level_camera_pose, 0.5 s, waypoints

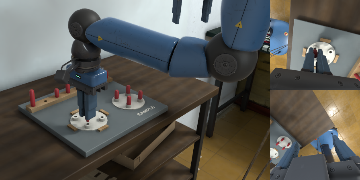R 190 254 1020, 0 100 0, 94 0 34, 94. L -99 427 704, 1 100 0, -77 0 64, 11. Base. Camera 493, 2 45 89, 100 -5 0
R548564505500600500594500534094 L475607426501600500423500564011 B500500500

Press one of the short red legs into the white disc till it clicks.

L475612426500600500423500564000
